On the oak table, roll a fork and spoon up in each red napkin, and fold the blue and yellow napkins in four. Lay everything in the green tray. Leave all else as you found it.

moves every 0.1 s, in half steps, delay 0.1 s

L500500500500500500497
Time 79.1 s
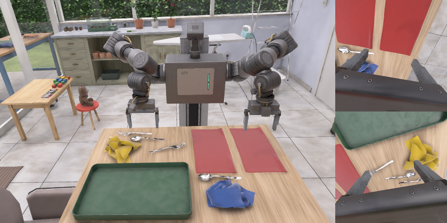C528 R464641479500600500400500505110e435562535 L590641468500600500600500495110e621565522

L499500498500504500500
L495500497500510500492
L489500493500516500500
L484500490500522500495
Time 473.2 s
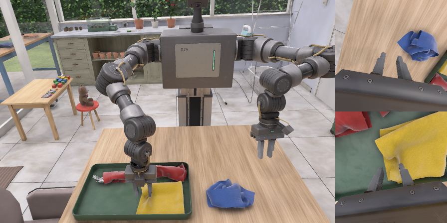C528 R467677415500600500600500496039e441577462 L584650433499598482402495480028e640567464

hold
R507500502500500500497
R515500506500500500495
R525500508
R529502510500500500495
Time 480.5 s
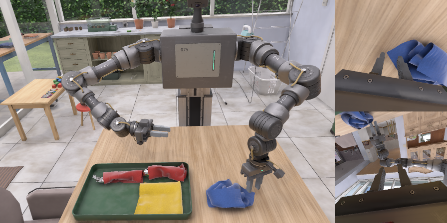C528 R493637463597500477523500597032e384599512 L574682422498600499408498462031e618583455

L500526500
L500524500
L500520500
L500516500
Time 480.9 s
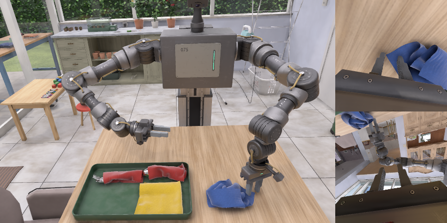C528 R493637463597500477523500597032e384599512 L574687422498600499408498462031e617587455

hold
hold
hold
L503506500501500502495
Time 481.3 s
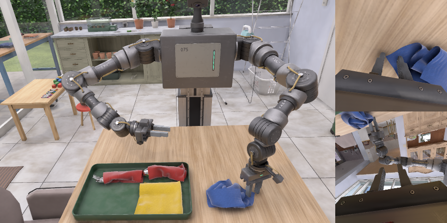C528 R493637463597500477523501597032e384599512 L574687422498600498408498462031e617587456

L505504503
L508504504501500502495
L509504505
L508504504500500500494
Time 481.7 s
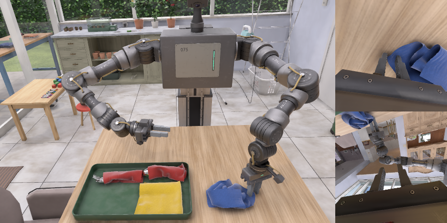C528 R493637463597500477523500597032e384599512 L574687422497600499407496462022e618587456

L508504504
L508506504500500500495
L508506504
L509506505500500500497
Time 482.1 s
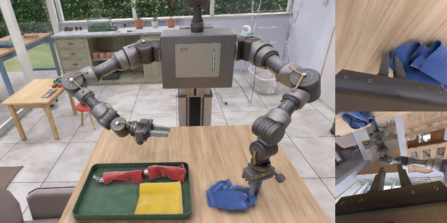C528 R493637463597500477523500597032e384599512 L576687423496600498408496462011e620587456

L509506505
L511506504502500499497
L508506504
L507506502
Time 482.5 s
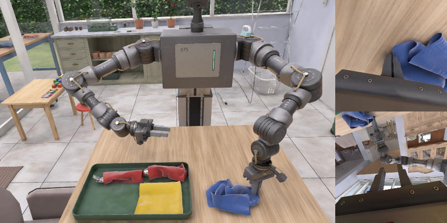C528 R493637463597500477523501597032e384599512 L577687423496600498407496462002e621587457

hold
L504506502500500500497
hold
hold
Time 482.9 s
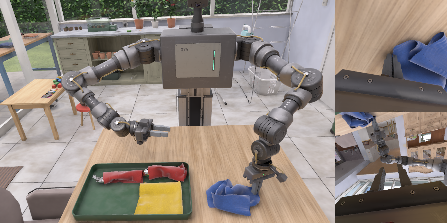C528 R493637463597500477523500597032e384599512 L577687423496600498407495462002e622587457

L500492500502500499504
L497476500
R500500500 L493454498
L490440500
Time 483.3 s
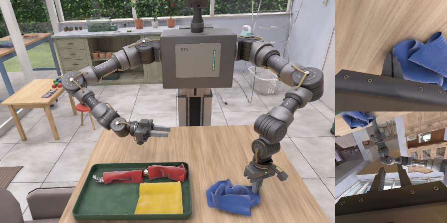C528 R493638463597500477523500597032e384599512 L577685423496600499407496462002e622586457

L488432502498504501500
L488428502497508503500e510446500
L488428502497512503500
L487426503497514503500
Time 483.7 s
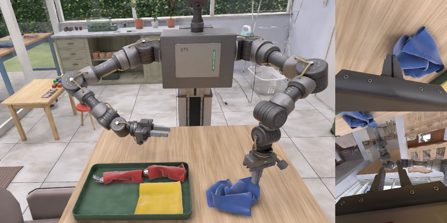C528 R493637463597500477523500597032e384599512 L575671423495600497406494465002e624578457

L485428504495514504500
L485426504495514504500
L485426504495514504500
L485426504497512505500
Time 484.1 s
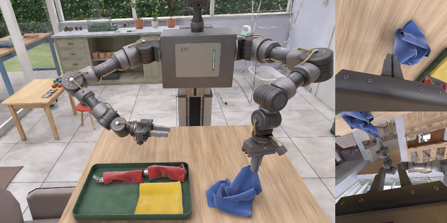C528 R493637463597500477523500597032e384599512 L572657424493600494404491475002e626568457

L485428507498512504500
L485428507497514503500
L485428507495514504500e500436513
L485428507495514504500e503432516
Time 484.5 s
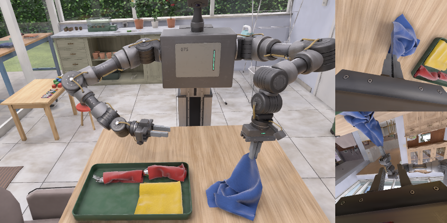C528 R493637463597500477523500597032e384599512 L569642425490599492402488484002e627559459

L486428509495516504500e507440518
L488428510494518505500e511454517
L489428512494520508500
L487428513494522508500
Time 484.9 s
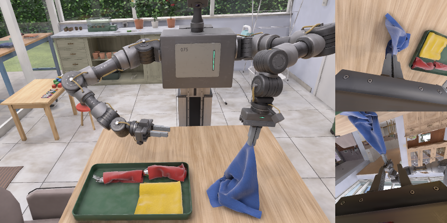C528 R493637463597500477523500597032e384599512 L566628427485598490401485495002e629548462

L489430515494522508500
L488428517492522506500
L488428520492522506500
L487428521494522508500
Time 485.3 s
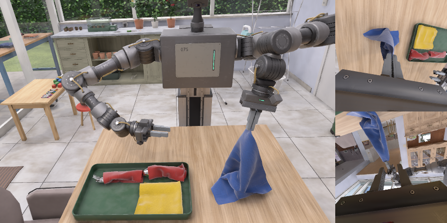C528 R493637463597500477523500597032e384599512 L564614430479597487403480511002e633541466

L487428521494522508500
L488430523494522508500e516462528
L488430523492522506500e515464527
L488430523494522508500e513468525
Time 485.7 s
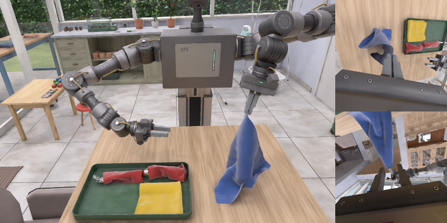C528 R493638463597500477523500597032e384599512 L562600434472595486407476527002e636534471

L488430523494520508500
L488432523495518507500
L486430524494516505500
L486432524494516505500
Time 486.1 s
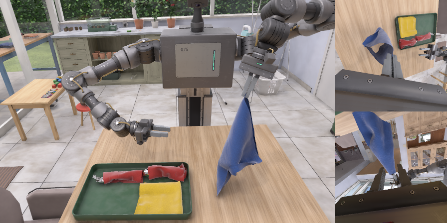C528 R493637463597500477523500597032e384599512 L559586439466593486412473540002e638528476

L485430526494518505500
L485432526495518507500
L486440524497516505500
L488450520495512504500
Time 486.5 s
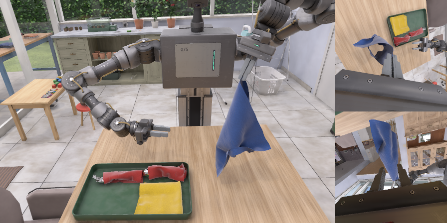C528 R493637463597500477523500597032e384599512 L556572444461591486418472551002e639522481

L491462515497510503500
L495472512497506503500
L498486507498504501500
L500494503
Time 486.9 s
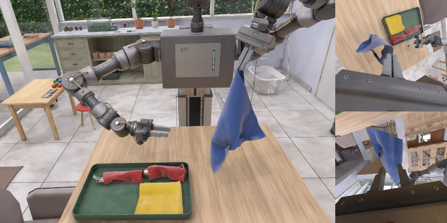C528 R493637463597500477523500597032e384599512 L555565447458590487422472556002e638519483

hold
hold
hold
hold
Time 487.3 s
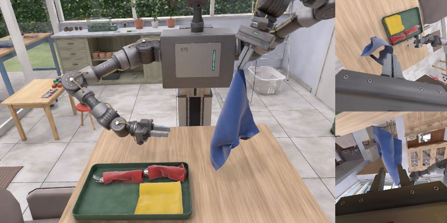C528 R493637463597500477523500597032e384599512 L555565447458590487422472557002e638518483

hold
hold
hold
hold
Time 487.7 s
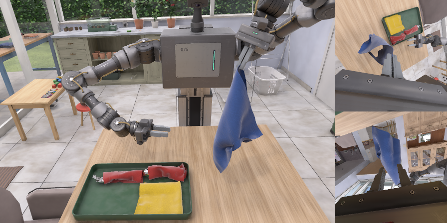C528 R493637463597500477523500597032e384599512 L555565447458590487422472557002e638518483

hold
hold
hold
hold
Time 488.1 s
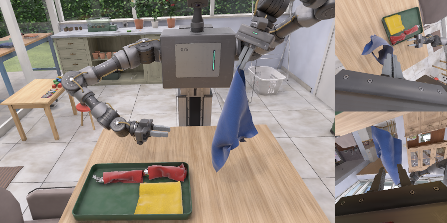C528 R493637463597500477523500597032e384599512 L555565447458590487422472557002e638518483

hold
hold
hold
hold
